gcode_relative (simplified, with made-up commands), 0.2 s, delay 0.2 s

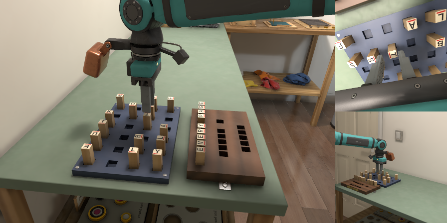R 805 371 70, 0 0 -100, -73 69 0, 30. Camera 299 656 371, 72 -49 -49, -56 -83 1

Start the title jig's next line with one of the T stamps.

G91 G1 X0.0 Y0.0 Z-6.2
